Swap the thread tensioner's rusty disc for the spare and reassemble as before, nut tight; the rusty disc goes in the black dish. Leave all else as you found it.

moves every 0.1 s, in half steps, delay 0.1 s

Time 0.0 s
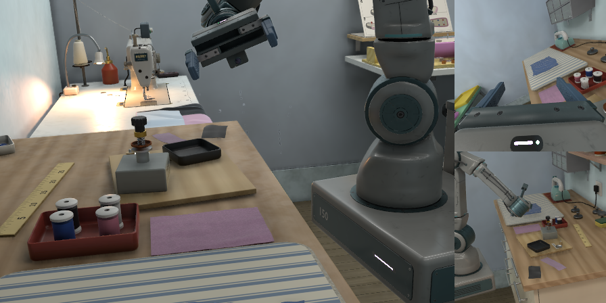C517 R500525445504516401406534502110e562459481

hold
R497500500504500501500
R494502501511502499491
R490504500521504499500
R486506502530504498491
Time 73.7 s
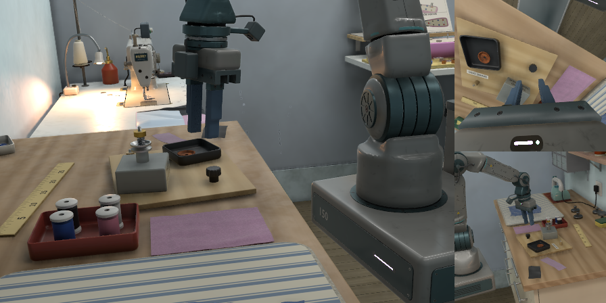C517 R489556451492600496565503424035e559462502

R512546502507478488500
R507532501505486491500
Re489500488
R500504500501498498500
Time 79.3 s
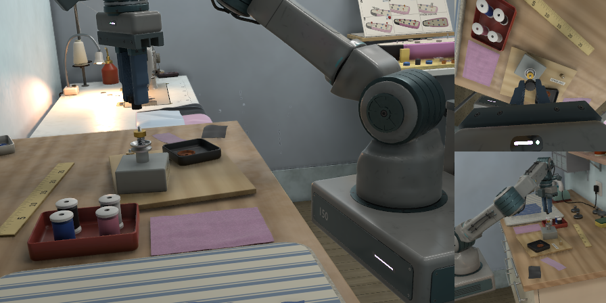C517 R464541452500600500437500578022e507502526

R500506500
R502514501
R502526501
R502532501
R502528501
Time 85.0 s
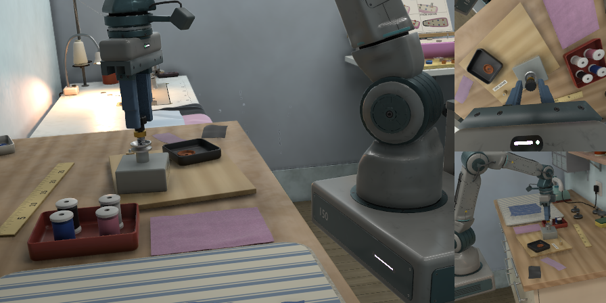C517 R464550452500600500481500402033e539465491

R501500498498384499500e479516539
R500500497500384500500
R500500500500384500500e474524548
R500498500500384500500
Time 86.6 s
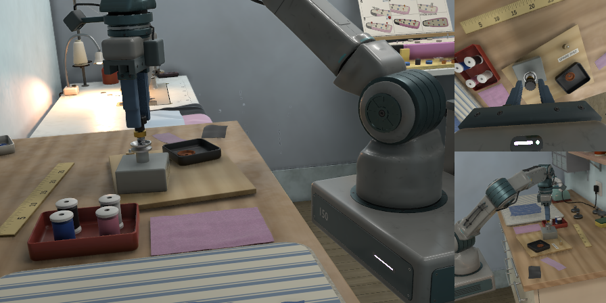C517 R464549452500600500509500600033e513495525

R500500500501390498500e463554514
R500502500501420498500
R500500500500464500483
R503500500500530500500
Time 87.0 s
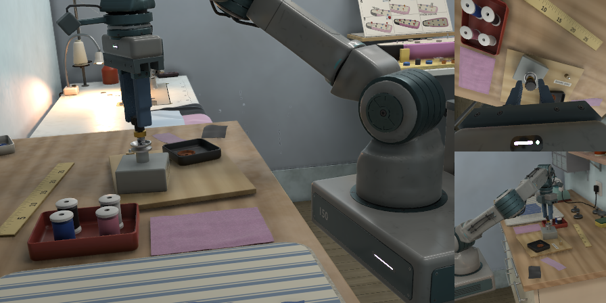C517 R464549452500600500441500580033e507505528

R500500500500584500500
R501500498500614500500e536448487
R501500498500620500500
R501500498499620502500
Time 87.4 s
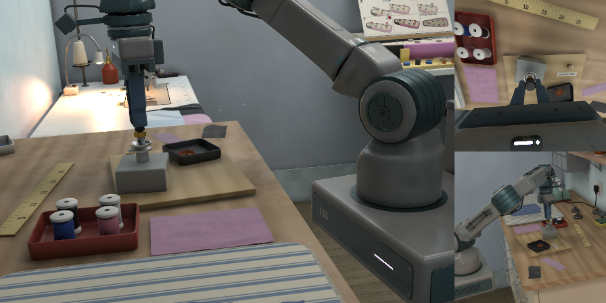C517 R464549452500600500480500598021e511499526

R501500498499618502500e540444476
R501500498500618500500
R501500498500620500500
R501500498500620500500e543448462
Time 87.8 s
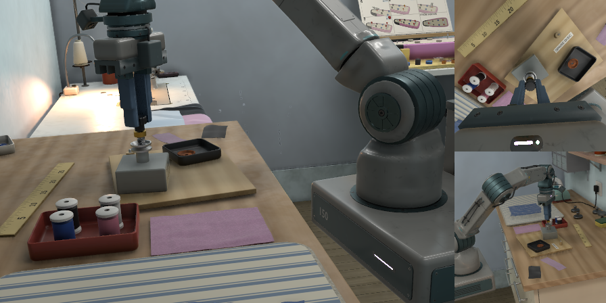C517 R464549452500600500558500581021e518488521

R501500498502620501500
R501500498502618501500
R500500500502618501500e539456452
R500500500502618501500
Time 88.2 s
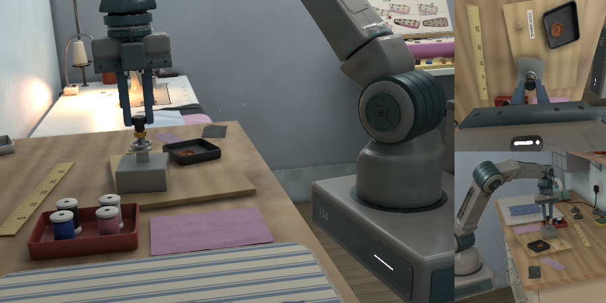C517 R464549452500600500599500511021e527477512

R500500500502620501500
R500500500502620501500e533468449
R500500500502618501500
R500500500502618501500
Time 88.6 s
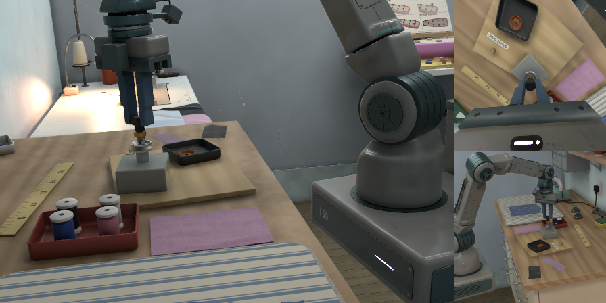C517 R464549452500600499575499434021e534470502

R500500500502618501500e522482456
R500500500502620501500
R500500500502620501500
R499500502503618500500
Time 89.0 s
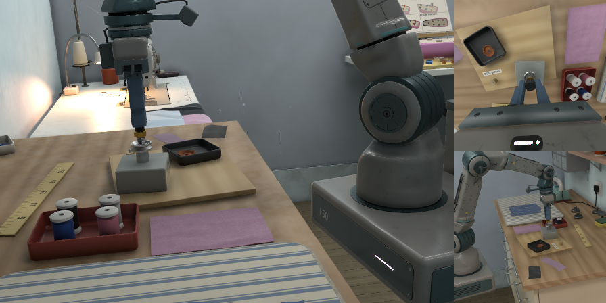C517 R464549452500600499502499400021e538466493

R499500502503618500500e509494476
R499500502503618500500
R500500503503620500500
R500500503503620500500
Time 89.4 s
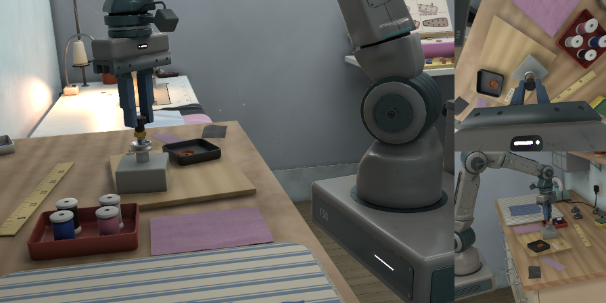C517 R464550452500600499428499431021e540464488

R500500503503620500500e504496485
R500500503503618500500
R500500503501618498500
R500500503501620498500
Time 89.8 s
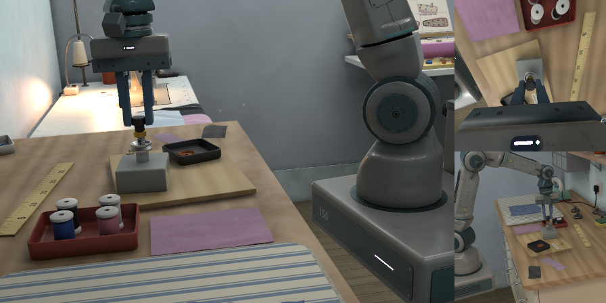C517 R464550452500600499400500507021e542463484

R500498503500612500500
R503498502500572500500
R503498502501530498500
hold
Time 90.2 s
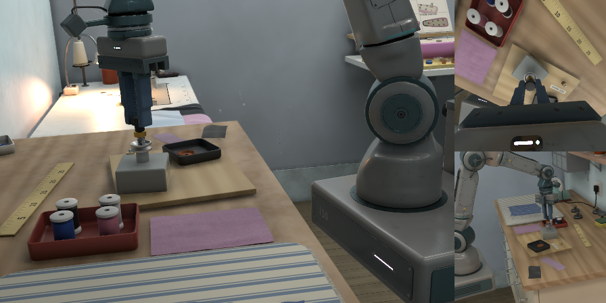C517 R464550452500600499429500571021e543463481

hold
R503498502501454498511e496502512
R503498502500408500500
R500498503500382500500
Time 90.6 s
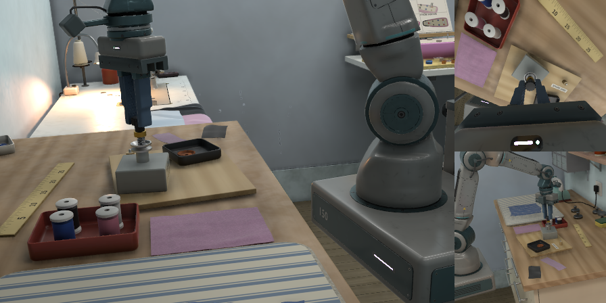C517 R464550452500600500425500566024e542463481

R500500500501380498500
R498502499501380498500
R500502500498382499500e491506521
R500500500498382499500
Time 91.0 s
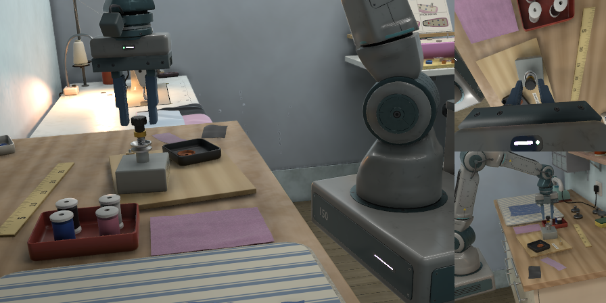C517 R464549452500600500401500490032e542463484

R500500500500382500500
R501500498500382500500e490504523
R500500500501382498500
R500500503501384498500
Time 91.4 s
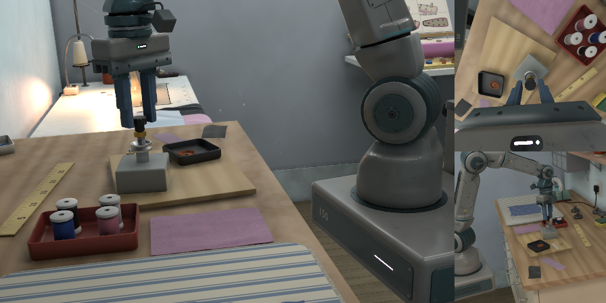C517 R464550452499600500440499420032e540464488

R500500500500382500500e486510530
R501500498498382499500
R499500502498382499500
R498500499500384500500e478518541
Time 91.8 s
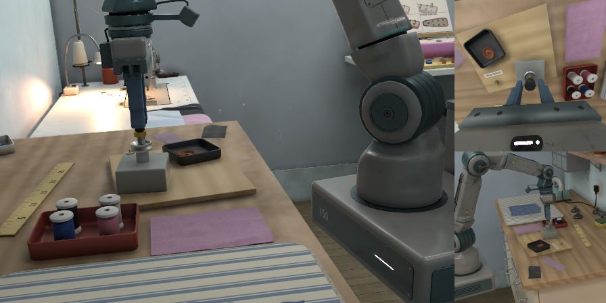C517 R464549452500600500517500402032e537466495

R501500498500382500500
R500502500500382500500
R499502502501382498500e467532551
R500500500501384498500
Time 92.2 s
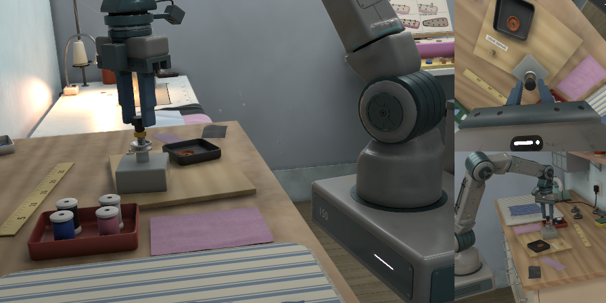C517 R464550452500600500584500446032e533470503

R500500500500384500500
R500500500500382500500e462544551
R501500498500382500500
R498500499500382497500
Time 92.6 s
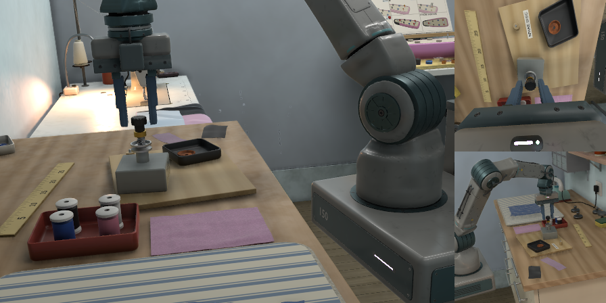C517 R464549452499600500597501524032e526478514

R498500499501382498500
R500500497500382500500e457556535
R501500498500384500500
R500500500500384500500
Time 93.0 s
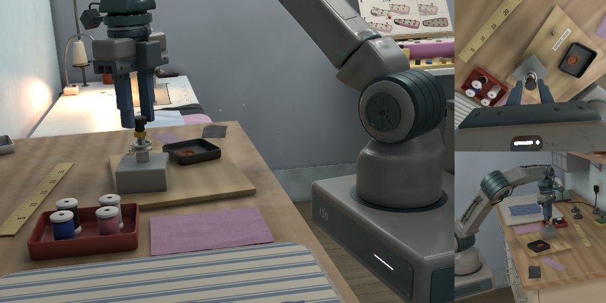C517 R464549452500600500548500588032e518488522

R500500500500382500500e460558522
R500502500501382498500
R500502500501390498500
R501500498500420500500
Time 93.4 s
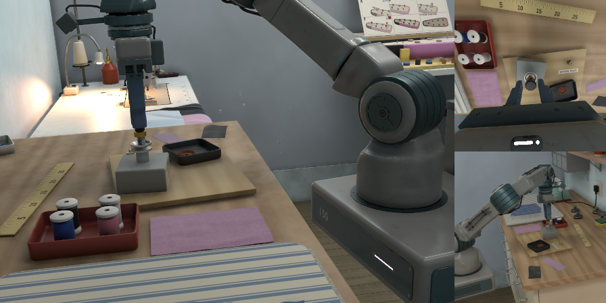C517 R464550452500600500469500595032e510500527

R500498500500464500483
R499500502500526500500e504492498
R501500498500578500500
R501500498500606500500
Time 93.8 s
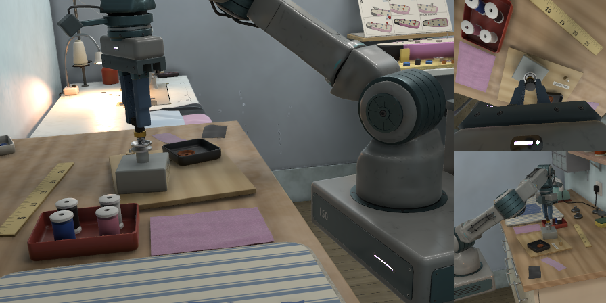C517 R464550452500600500443500582022e508504528

R501500498500610500500
R501500498500610500500e535450482
R501500498500610500500
R501500498499610502500
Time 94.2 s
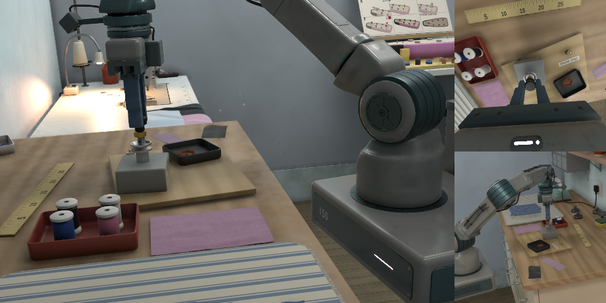C517 R464550452500600500514500599022e514493524

R501500498499610502500e538450472
R501500498500610500500
R501500498500610500500
R501500498502610501500
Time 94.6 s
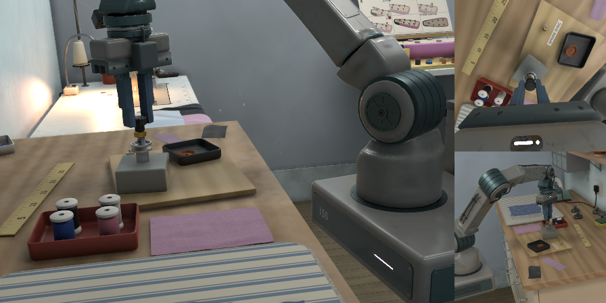C517 R464550452500600500579500561022e521484519

R501500498502610501500e536458457
R501500498502610501500
R501500498502610501500
R500500497502610501500
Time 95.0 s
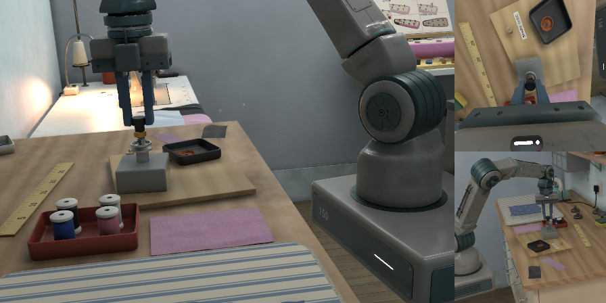C517 R464550452500600500599500489022e529475510

R498500499502610501500e529472454
R498500499502610501500
R498500499502610501500
R498502499502610501500e522482459
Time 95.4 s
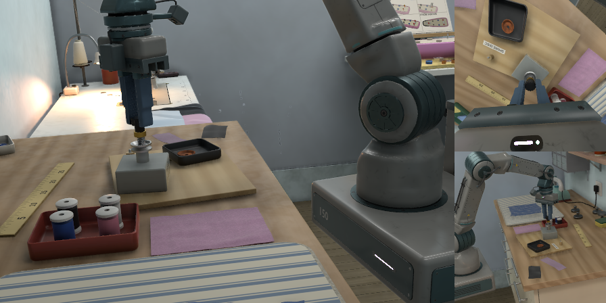C517 R464550452500600499564499423022e534469500

R498502499502610501500
R500504500502610501500
R499506502502602501500e511492473
R499506502503566500500
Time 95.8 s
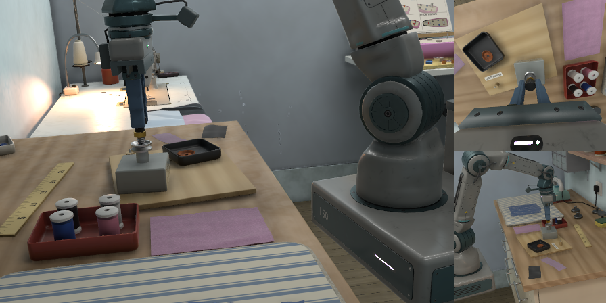C517 R464550452500600499492499400022e539465492

R499506502503528500500
hold
hold
R499506502503520500500
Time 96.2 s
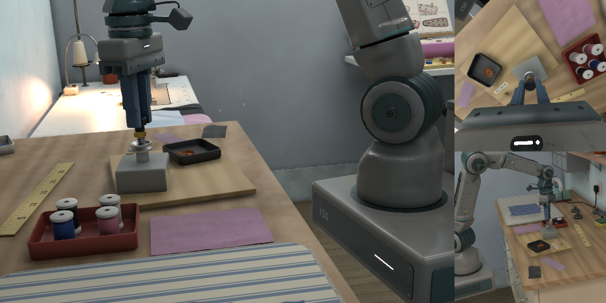C517 R464550452500600499463499407022e539465490

R499506502503538500500
R499506502503532500500
hold
hold
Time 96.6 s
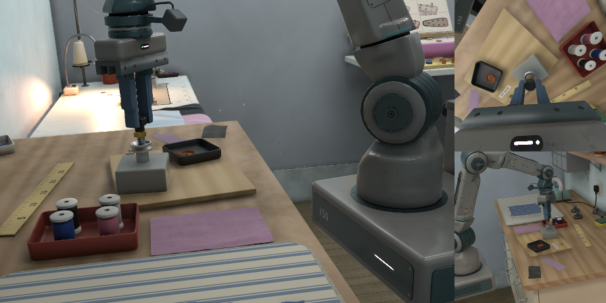C517 R464550452500600499448499415022e540465489

hold
R499506502500500500518
hold
hold
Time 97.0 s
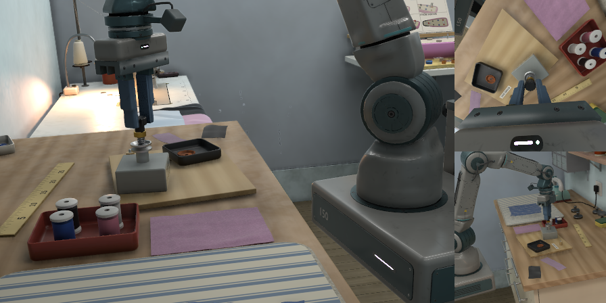C517 R464550452499600499447499415038e540465489

hold
R502494501501498498500
R500486500501494498500
R502470501500486500507
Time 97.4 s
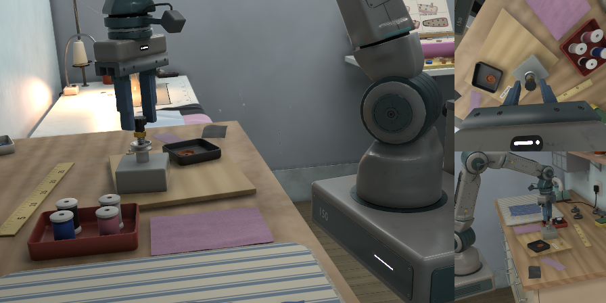C517 R464550452500600500448500415040e540465489

R504452501500476500500
R512440504500470500506
R525440507500466500500
R538444510500464500505
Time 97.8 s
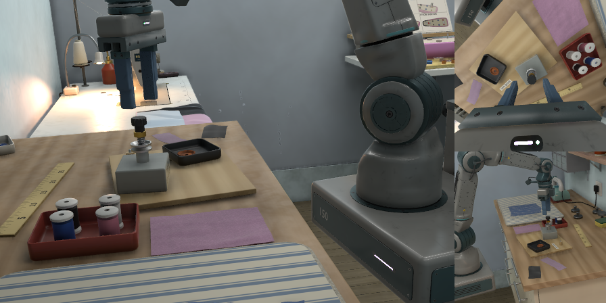C517 R465540453500600500463500407053e543463488

R545448511500466500500
R538458510500472500500
R527472508500480500500
R516484505501488498500
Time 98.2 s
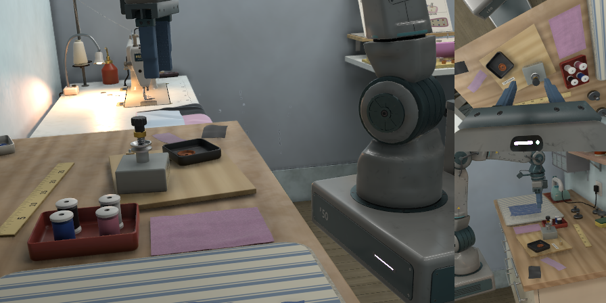C517 R474530454499600500484500401058e556460481

hold
R500498500500500500503
hold
R500500500500500500500
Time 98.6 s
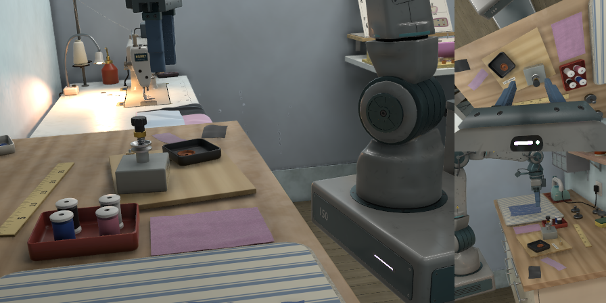C517 R475529455500600500487500401061e559459478

hold
hold
hold
hold
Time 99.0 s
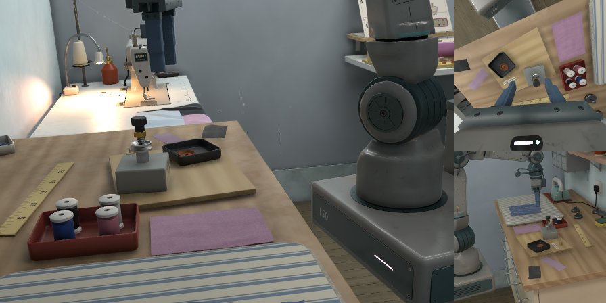C517 R475529455500600500488500401061e559459478

hold
hold
hold
hold
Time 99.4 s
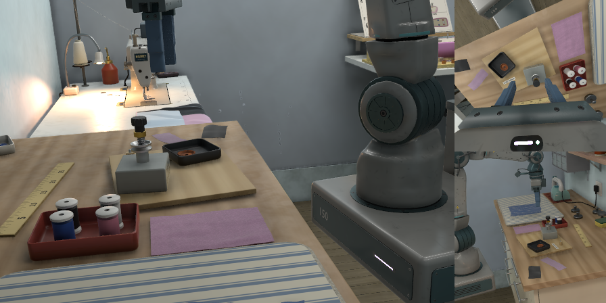C517 R475529455500600500488500401061e559459478

done
